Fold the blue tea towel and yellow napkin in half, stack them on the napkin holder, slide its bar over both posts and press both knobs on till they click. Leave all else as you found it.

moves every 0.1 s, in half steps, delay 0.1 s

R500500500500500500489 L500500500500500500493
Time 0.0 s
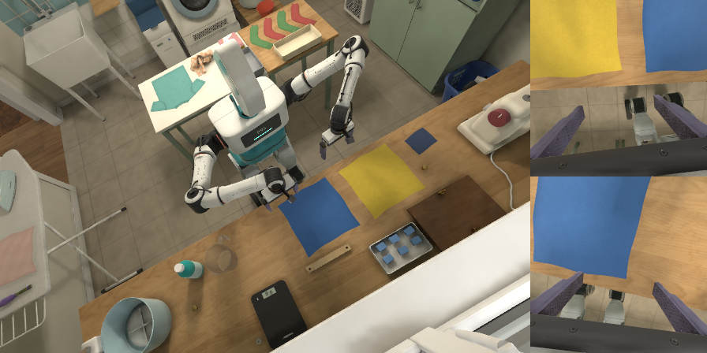C565 R470775339500600500416500445128e397718326 L533775397500600500417500445128e555702469

R500500498500504500500 L500500502494502500500
R502502496500508500478 L502502504486504503485
R505502492500516500500 L506504506474506504500
R507502486500526500486 L508506507460510507484
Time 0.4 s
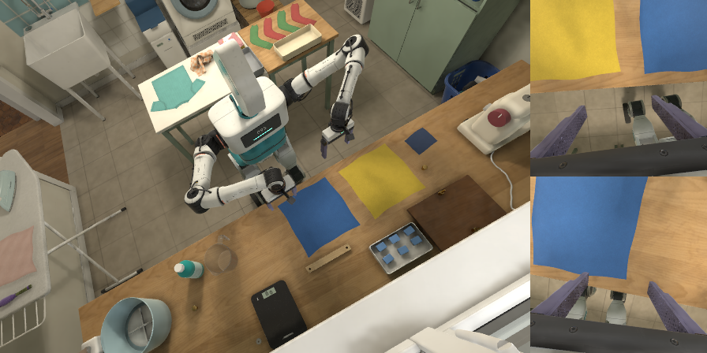C565 R471775338500600500413500451106e397718326 L533776398498599489415493447113e557707477

R507504482500534500500 L509506509450512507500
R509504479500536500488 L508504507446514507487
R509504479500536500500 L508502501444514508500
R509504479500536500489 L508502495444516508481
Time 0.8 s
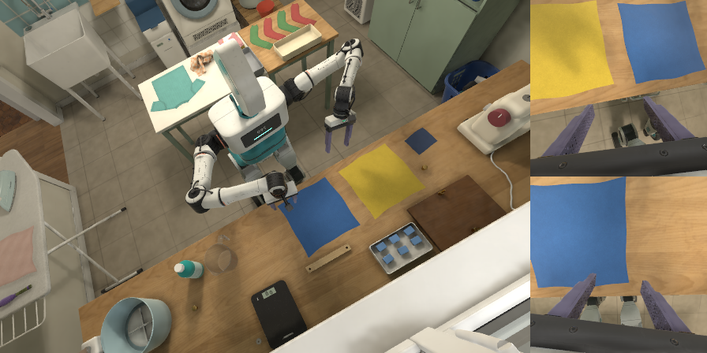C565 R473776333500600500403500475083e398718326 L535776399490587452412470464091e557739502

R509504479500538500500 L505502488446518507500
R509504477500538500489 L502500476446520509478e437638544
R509506477498536500500 L497500460450524509500
R509504479498536500491 L492500442454528505500
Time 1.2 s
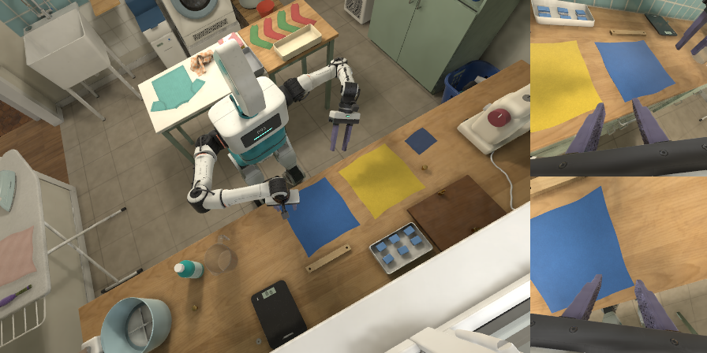C565 R474777329500600500400500504061e400718326 L536777394475561425411456494049e545769512

R509504479500536500500e506492504 L488500435464534498500
R509504477500536500496 L488500437473540490500
R507504480500534500500 L493502452483536483500
R505504486500528498500 L496502474493528480500
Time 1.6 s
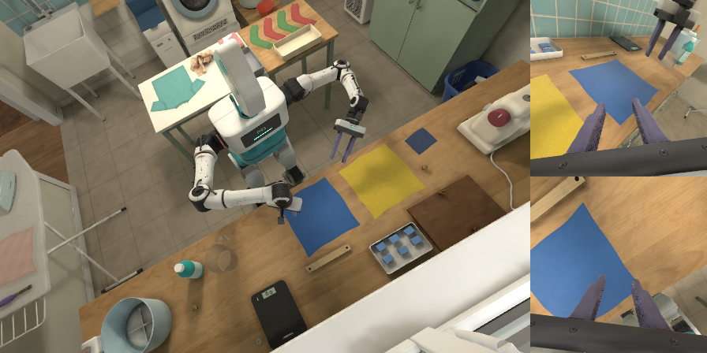C565 R476778324500600500405499530048e402717327 L533777381457546423411463527049e552763506

R505504488500522498500 L495502486497524480500
R505502488500520500500 L499502492497520480500e523434478
R505502490500518500500 L504502498499518482500
R503502492500518500500 L502500500501516486500
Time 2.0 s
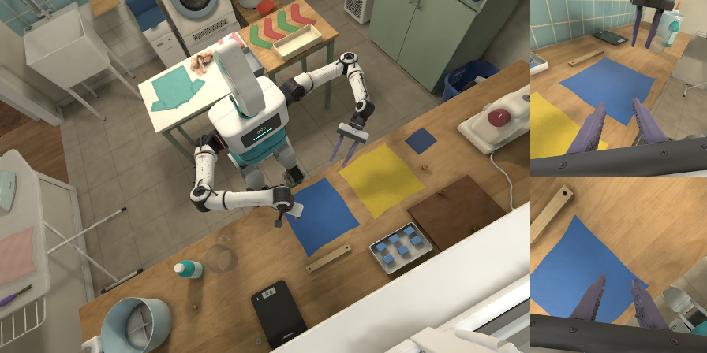C565 R477778322500600501411500545048e403718327 L533777379452552429413476542049e557752501

R503502490500518500500 L500502500503514486500
R503502490500516500500 L500504500503516484500
R505502488498522500500 L502504496505522478500
R507504484498532500500 L499506490508532469500
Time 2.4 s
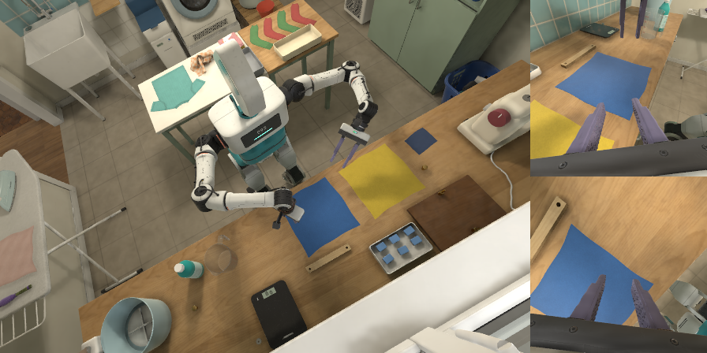C565 R478779319500600500418500558048e404718327 L533778379450560437417486554049e560761492

R509504477500536500500 L501506478514534461500
R509506477500536500500 L502506462519534457500
R507506480500536500500 L503506446525532456500
R507504482500534500500 L502506434527528454500
